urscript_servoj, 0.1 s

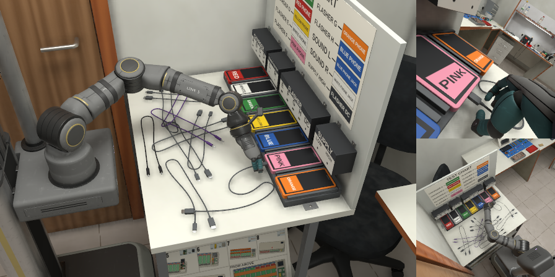R joints -44 78 -77 80 46 51 75, 601 -91 824, 25 0 -97, 0 -100 0, 12, tips 14 22 91, 15 56 92, 5 37 62. Torso joints 486. Base. Camera 253 -997 1760, 16 74 -65, 97 -22 -1
servoj([-0.7714, 1.3700, -1.3436, 1.4012, 0.8051, 0.8889, 1.3035])
rq_move(218)
set_thumb([0.014, 0.022, 0.091])
set_index([0.015, 0.056, 0.092])
set_middle([0.005, 0.037, 0.062])
set_torso([0.486])
set_base([0.000, 0.000, 0.0000])

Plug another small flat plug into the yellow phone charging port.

servoj([-0.8034, 1.3249, -1.3663, 1.4528, 0.7887, 0.8954, 1.2744])
rq_move(217)
set_thumb([0.015, 0.022, 0.091])
set_index([0.015, 0.057, 0.092])
